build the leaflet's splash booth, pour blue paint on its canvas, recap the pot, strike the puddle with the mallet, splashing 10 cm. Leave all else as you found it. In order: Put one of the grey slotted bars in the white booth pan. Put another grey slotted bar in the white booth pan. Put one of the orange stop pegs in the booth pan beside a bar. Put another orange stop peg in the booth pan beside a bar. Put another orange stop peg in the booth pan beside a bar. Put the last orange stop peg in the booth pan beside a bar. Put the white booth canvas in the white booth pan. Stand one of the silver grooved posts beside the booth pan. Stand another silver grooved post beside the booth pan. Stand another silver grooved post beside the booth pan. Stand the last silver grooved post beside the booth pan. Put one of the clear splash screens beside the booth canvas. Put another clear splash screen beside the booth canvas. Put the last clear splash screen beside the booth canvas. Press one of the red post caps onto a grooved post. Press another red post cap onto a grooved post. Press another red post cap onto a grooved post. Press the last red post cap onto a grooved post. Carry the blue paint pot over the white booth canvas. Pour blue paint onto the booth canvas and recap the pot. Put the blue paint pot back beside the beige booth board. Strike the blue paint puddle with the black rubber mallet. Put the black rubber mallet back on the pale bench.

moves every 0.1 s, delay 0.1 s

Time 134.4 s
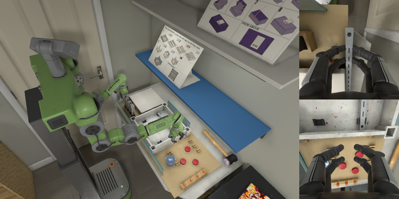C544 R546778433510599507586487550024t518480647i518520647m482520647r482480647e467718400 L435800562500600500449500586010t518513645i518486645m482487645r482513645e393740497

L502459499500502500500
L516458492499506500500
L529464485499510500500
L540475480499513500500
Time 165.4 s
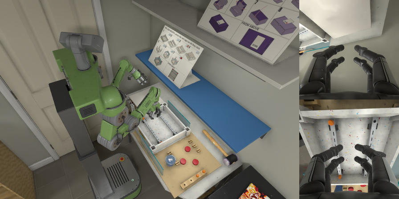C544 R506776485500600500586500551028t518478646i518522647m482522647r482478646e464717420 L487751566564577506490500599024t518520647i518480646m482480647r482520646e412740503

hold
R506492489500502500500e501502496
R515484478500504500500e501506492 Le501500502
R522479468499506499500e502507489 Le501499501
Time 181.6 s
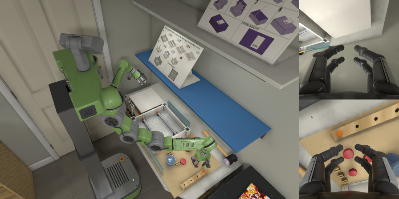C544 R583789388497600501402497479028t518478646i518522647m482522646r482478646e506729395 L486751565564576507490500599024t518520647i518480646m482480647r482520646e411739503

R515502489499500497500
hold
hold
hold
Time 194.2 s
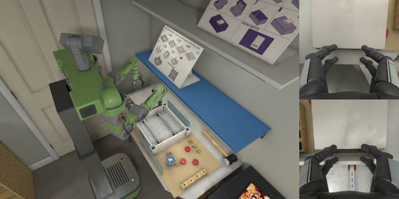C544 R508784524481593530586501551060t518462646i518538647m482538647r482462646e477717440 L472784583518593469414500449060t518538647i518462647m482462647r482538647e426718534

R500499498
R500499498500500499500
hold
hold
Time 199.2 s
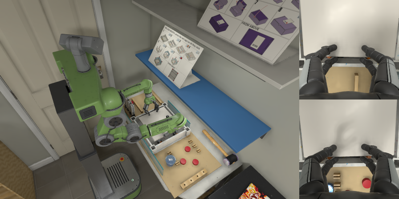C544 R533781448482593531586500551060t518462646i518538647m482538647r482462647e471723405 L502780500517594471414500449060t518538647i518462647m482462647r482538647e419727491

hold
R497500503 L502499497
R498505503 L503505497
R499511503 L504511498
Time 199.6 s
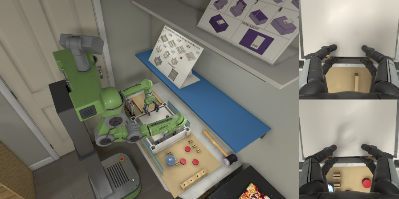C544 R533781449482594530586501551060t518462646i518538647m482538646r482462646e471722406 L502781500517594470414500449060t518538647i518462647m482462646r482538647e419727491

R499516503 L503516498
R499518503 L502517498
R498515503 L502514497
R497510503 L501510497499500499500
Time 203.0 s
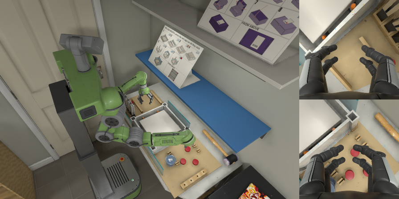C544 R562774423517586548597494476025t518478645i518519644m482518644r482480644e475722398 L488779530514597481404518523060t518538647i518462647m482462646r482538647e418729496

R530492463507532497500 L472494544512528495500
R531494462507532498500r500498501 L471494543512529495500
R530496463506532498500 L471493542512530495500
R528498466505530497500 L471493541512530496500
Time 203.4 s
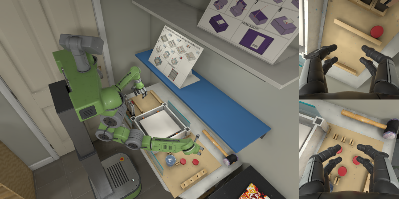C544 R576771407540580543575497434039t518473646i518527646m482528646r482472646e475723395 L476776549516598490425519563060t518538647i518462647m482462646r482538647e415731500

R523498473504524497500 L471492539512530495500
R516499481503517498500 L472492537512530495500
R508498490502510499500 L473492534512529495500
R502499497 L475492531511527496500
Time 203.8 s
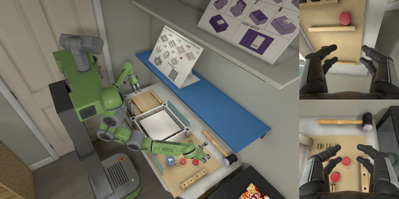C544 R586771397554577533552501414039t518472646i518527646m482528646r482472647e476724393 L464773566521598499461510592060t518538647i518462647m482462646r482538647e413734504

L480494524508521497500
L485495517506515498500
R499500500 L492497509504508499500
L497498502502503499500
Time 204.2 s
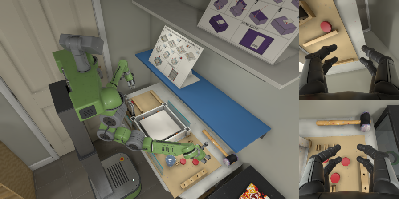C544 R586771397555577533550501413039t518472646i518527646m482528646r482472647e476724393 L457771576526597502489501599060t518538647i518462647m482462646r482538647e411736508

L499500499
Re500506500 Le502505503
hold
hold
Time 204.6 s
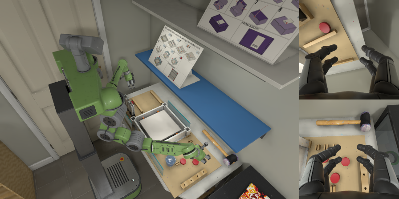C544 R586771396555577533550501414039t518472646i518527646m482528646r482472647e476725393 L456771576526596503490500600060t518538647i518462647m482462646r482538647e411736508

hold
B494504500
B482510500
B469517500
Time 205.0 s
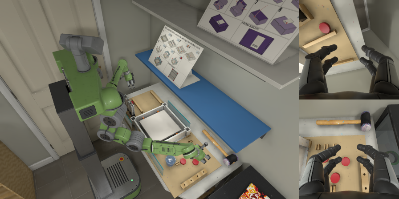C544 R585772397555577533550501414039t518472646i518527646m482528646r482472647e475725393 L456771576526597503490500600060t518538647i518462647m482462646r482538647e410736508

B459523500
B452528500
B447530500
B446530500
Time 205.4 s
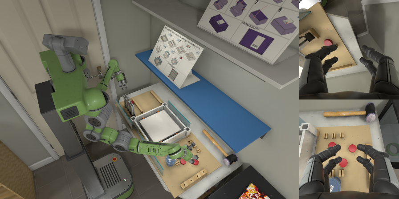C544 R563770396555577533550501414039t518472646i518527646m482528646r482472647e456725393 L433771575526596503490500600060t518538647i518462647m482462646r482538647e391736507

B450528499
B457525499
B465520500
B476513501
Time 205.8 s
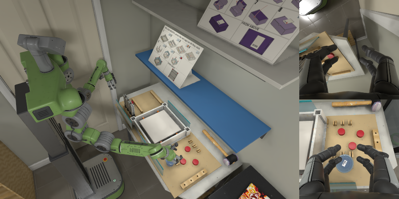C544 R539770395555577532550500413039t518472646i518527646m482528646r482472647e432725392 L410771575526596503490500600060t518538647i518462647m482462646r482538647e367736507

B489506500
hold
hold
hold
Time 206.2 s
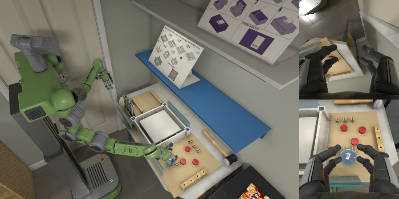C544 R534770395555577532550500413039t518472646i518527646m482528646r482472647e425725392 L405771575526596503490500600060t518538647i518462647m482462646r482538647e359736507

hold
hold
hold
hold
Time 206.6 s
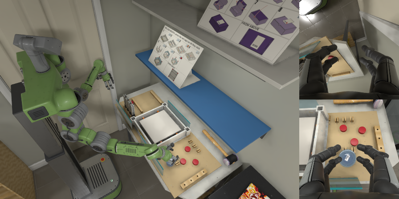C544 R535771395555577532550501413039t518472646i518527646m482528646r482472647e425725392 L405771575526596503490500600060t518538647i518462647m482462646r482538647e360736507

hold
hold
R500497505499496494500
R498493512497492488500
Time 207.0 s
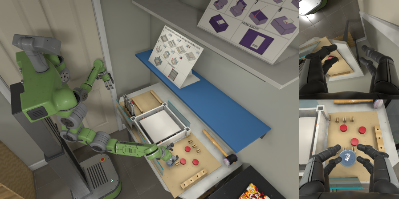C544 R535771395556576533551500414039t518472646i518527646m482528646r482472647e425725392 L406771575526597503490500600060t518538647i518462647m482462646r482538647e360736507

R496489520495488481500
R496486525494484475500
R495487526493482472500
R495487526493482471500
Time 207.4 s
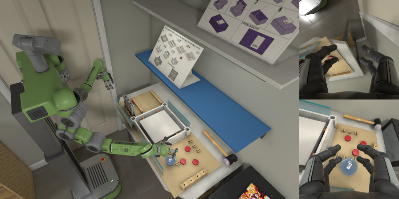C544 R534765405569560540563476426039t518472646i518527646m482528646r482472647e416730394 L405771575526596503490500600060t518538647i518462647m482462646r482538647e360736507

R495487526493482471500
R494487525493481471500
R492487524493481471500
R490487524493481471500
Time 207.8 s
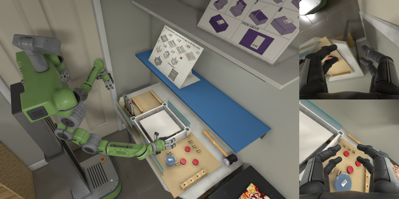C544 R532760416576535554563442448039t518472646i518527646m482528646r482472647e409737396 L405771575526597503490500600060t518538647i518462647m482462646r482538647e360736507

R489487524494481471500
R488488523494480471500
R487489523493480471500
R486489523493481471500
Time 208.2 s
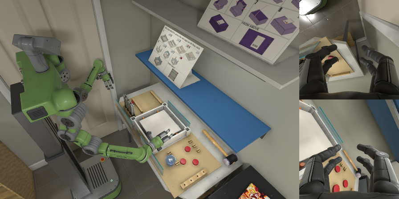C544 R527754427568511572544415471039t518472646i518527646m482528646r482472647e408742396 L405771575526596503490500600060t518538647i518462647m482462646r482538647e360736507

R485490523493481471500
R483491524493481471500
R482492525493481471500
R480494526493481471500
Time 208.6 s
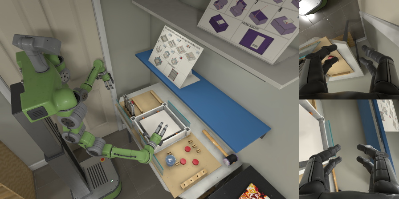C544 R520750438548495588510401489039t518472646i518527646m482528646r482472647e414745395 L405771575526596503490500600060t518538647i518462647m482462646r482538647e360736507

R478496527493481470500
R477498527494481470500
R475501528494481471500
R473503529493481471500
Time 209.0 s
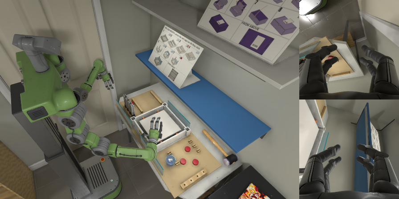C544 R510748450519489598468405496039t518472646i518527646m482528646r482472647e421745396 L405771575526596503490500600060t518538647i518462647m482462646r482538647e360736507

R471506531493481470500
R470509532493481470500
R468512533493482471500
R467515534493482471500
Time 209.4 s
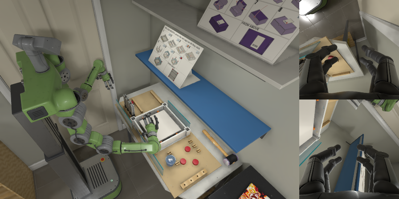C544 R497752464489498599433427491039t518472646i518527646m482528646r482472647e427745398 L405771575526597503490500600060t518538647i518462647m482462646r482538647e360737507

R467517534492482471500
R467518533492482471500
R468518532492482471500
R469518532492482471500
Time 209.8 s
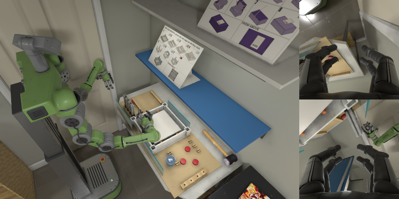C544 R482760479467518593412459476039t518472646i518527646m482528646r482472647e428744403 L405771575526597503490500600060t518538647i518462647m482462646r482538647e360737507

R470519530492482472500
R472518528493484474500
R478514523494487479500
R484509516496491485500
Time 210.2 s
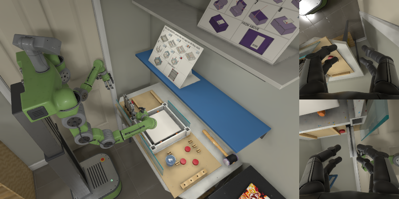C544 R470769491457543580411492456039t518472646i518527646m482528646r482472647e427744409 L405771575526597503490500600060t518538647i518462647m482462646r482538647e359737507

R491504507498495492500
hold
hold
hold
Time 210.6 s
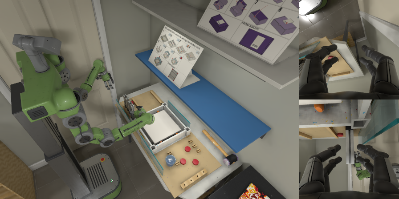C544 R467771494457550575413499450039t518472646i518527646m482528646r482472647e426744411 L405771575526596503490500600060t518538647i518462647m482462646r482538647e359737507

R496503504500499499500
R492507509499498499500
R490509512499498499500
R490508513
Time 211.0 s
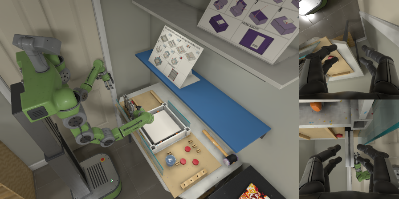C544 R465773497456551574414500449039t518472646i518527646m482528646r482472647e426745412 L405771575526596503490500600060t518538647i518462647m482462646r482538647e359736507

R491508512
R492507510
R495504505
R498501501
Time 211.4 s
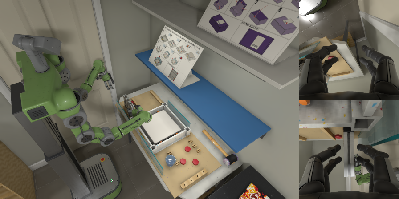C544 R461777502455551574414500448039t518472646i518527646m482528646r482472647e425745414 L405771575526596503490500600060t518538647i518462647m482462646r482538647e359737507

hold
Rt500502500i500498500m500498500r500503500
Rt500504500i500496500m500496500r500505500
Rt500504500i500496500m500496500r500505500
Rt500504500i500496500m500496500r500505500
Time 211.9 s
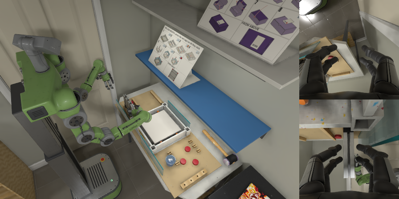C544 R461777502456551574414500448034t518475646i518525646m482526646r482475647e424745414 L405771575526596503490500600060t518538647i518462647m482462646r482538647e359736507

Rt500504500i500496500m500496500r500505500
Rt500504500i500496500m500496500r500505500
Rt500504500i500496500m500496500r500505500
Rt500504500i500496500m500496500r500505500
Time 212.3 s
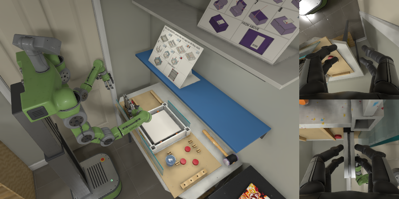C544 R461777502456551574414500448025t518480646i518521646m482521646r482480647e424745414 L405771575526596503490500600060t518538647i518462647m482462646r482538647e359736507

Rt500499500i500499500m500499500r500501500
Rt500506498i500490497m500490497r500510496
Rt500513495i500480492m500480492r500520491
Rt500518492i500474488m500474488r500527487
Ri500475489m500475489r500526488
hold
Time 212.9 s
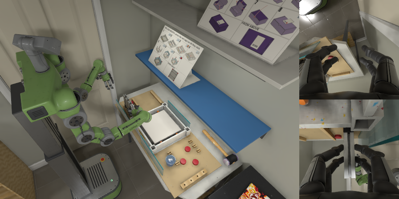C544 R461777502456551574414500448020t518482646i518519646m482519646r482483646e424745414 L405771575526596503490500600060t518538647i518462647m482462646r482538647e359737507

Rt500516493
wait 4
R499498499
hold
hold
hold
R499486499
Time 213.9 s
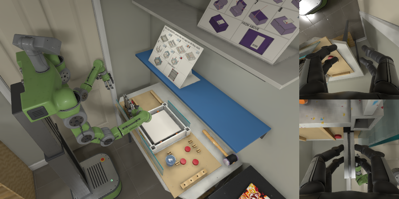C544 R461777502456551574414500448020t518482646i518519646m482519646r482483646e424745414 L405771575526596503490500600060t518538647i518462647m482462646r482538647e359736507

R500472499
R501463498501503500500
R505460496501508500500
R518463492502514501500
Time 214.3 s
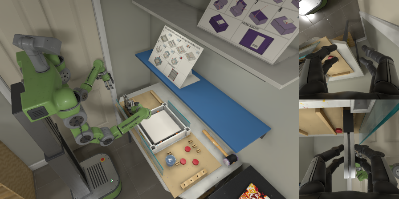C544 R462765502458551576412500452020t518482646i518519646m482519646r482483646e424744414 L405771575526596503490500600060t518538647i518462647m482462646r482538647e359736507

R532468487504519502500
R542476484505520502500
R547483484504519502500
R548487484504518502500
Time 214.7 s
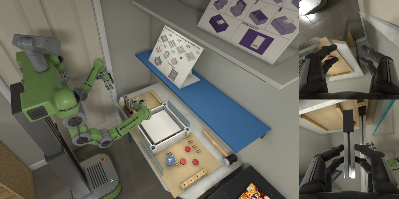C544 R477753497479546586403500477020t518482646i518519646m482519646r482483646e423744410 L405771575526596503490500600060t518538647i518462647m482462646r482538647e359736507

R548489484503519502500
R548491484502520502500
R548493483502520501500
R548495482501521501500
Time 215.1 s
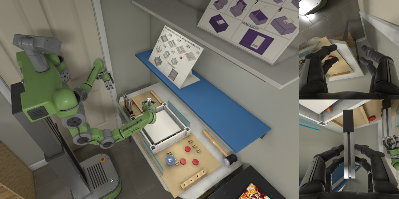C544 R499748491502542591400497504020t518482646i518519646m482519646r482483646e427743408 L405771575526596503490500600060t518538647i518462647m482462646r482538647e360736507

R548497481499522501500
R548497480498522501500
R547499479497522500500
R546501478496522500500
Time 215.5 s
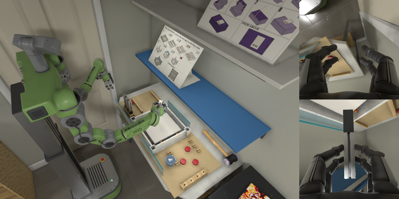C544 R520747483529544585406496534020t518482646i518519646m482519646r482483646e431742408 L405771575526596503490500600060t518538647i518462647m482462646r482538647e359737507

R546503478496521500500
R546504478497520500500
R546507478498520500500
R546509478498520500500
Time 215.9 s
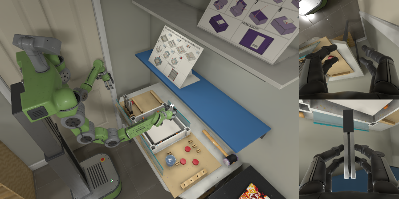C544 R541749473552548571420497560020t518482646i518519646m482519646r482483646e436740408 L405771575526596503490500600060t518538647i518462647m482462646r482538647e359737507

R546509479497519500500
R546510479498519500500
R544510480498518499500
R534511483498514499500
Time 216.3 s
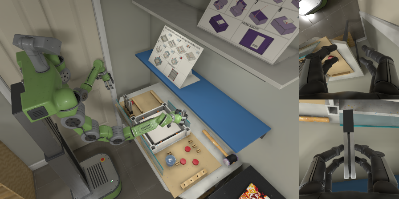C544 R562753464568549554439498579020t518482646i518519646m482519646r482483646e444736410 L405771575526596503490500600060t518538647i518462647m482462646r482538647e359737507

R524510488499510500500
R511507494499506500500
R502502498
hold
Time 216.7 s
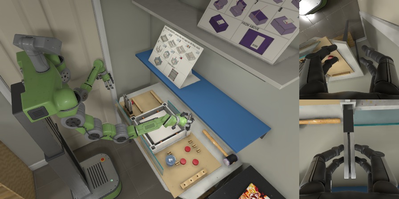C544 R571757460575550544449500586020t518482646i518519646m482519646r482483646e450732411 L406771575526596503490500600060t518538647i518462647m482462646r482538647e359737507

hold
hold
hold
R500500500
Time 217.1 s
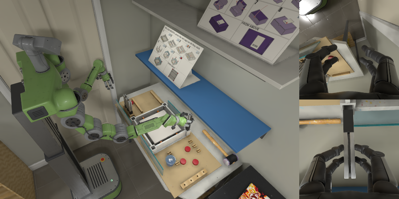C544 R571757460575550544449500586020t518482646i518519646m482519646r482483646e450733412 L405771575526596503490500600060t518538647i518462647m482462646r482538647e359737507

hold
hold
hold
R499503500501501500500
R500508500
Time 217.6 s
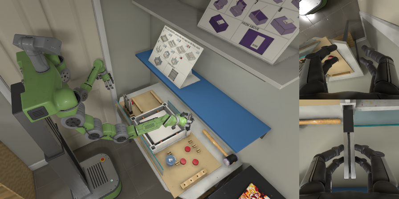C544 R571757460575550544450500586020t518482646i518519646m482519646r482483646e450732412 L405771575526596503490500600060t518538647i518462647m482462646r482538647e359737507

R500509500
R499507499
R499504499
R498502499500500501500
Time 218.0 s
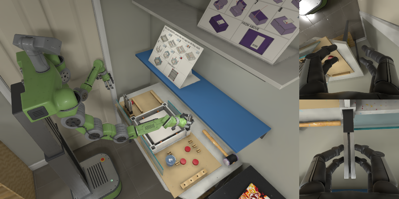C544 R571761460575550544450499587020t518482646i518519646m482519646r482483646e450733412 L405771575526596503490500600060t518538647i518462647m482462646r482538647e359737507

hold
hold
Ri500475489r500524489
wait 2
R499497499
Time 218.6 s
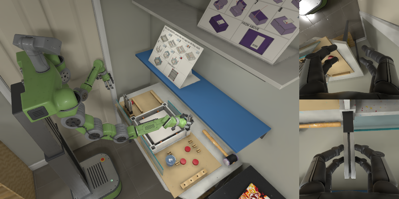C544 R571761460575550544450499587020t518482646i518518646m482519646r482483646e450733412 L405771575526596503490500600060t518538647i518462647m482462646r482538647e359737507

hold
hold
hold
R499508500
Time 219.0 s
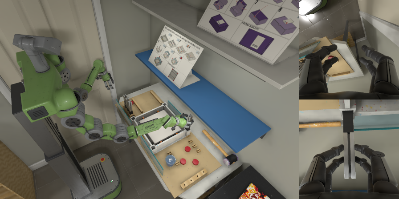C544 R571761460575550544450499587020t518482646i518518646m482519646r482483646e450733412 L405771575526596503490500600060t518538647i518462647m482462646r482538647e359737507

R499516500
R498522500500499500500
R499521499
R499519499
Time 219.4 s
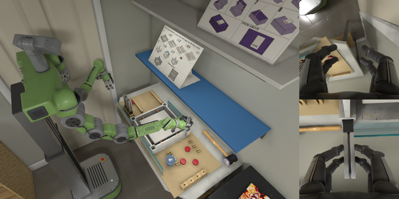C544 R571768460574550544449499586020t518482646i518518646m482519646r482483646e450733412 L405771575526596503490500600060t518538647i518462647m482462646r482538647e359737507

R499514499
R499510499500500499500
R498508499
hold
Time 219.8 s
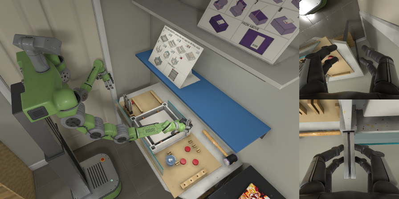C544 R572775460575550544449500586020t518482646i518518646m482519646r482483646e451734412 L405771575526596503490500600060t518538647i518462647m482462646r482538647e359737507

R499501499
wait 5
R499500499
hold
hold
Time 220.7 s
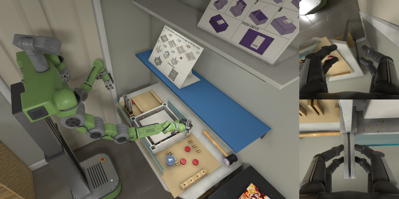C544 R572775460575550544449500586020t518482646i518518646m482519646r482483646e451734412 L405771575526596503490500600060t518538647i518462647m482462646r482538647e359737507

Rt500508497i500487495m500487495r500513495
Rt500499500i500499500m500499500r500501500
Ri500501500m500501500r500499500
Rt500499500i500501500m500502500r500499500
Rt500499500i500502500m500502500r500499500
Rt500498500i500502500m500502500r500498500
Rt500493500i500506500m500505500r500493500
